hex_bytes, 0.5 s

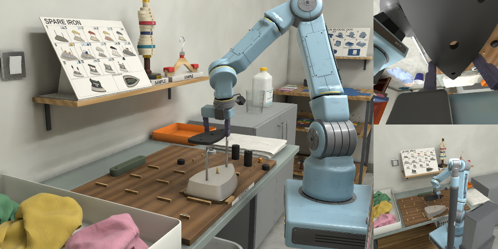R 130 308 1257, 9 99 12, -87 2 50, 64. Base. Camera 513, 0 22 98, 100 0 0

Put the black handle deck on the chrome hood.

7E672D8527DD7DA7EC3E8800800800
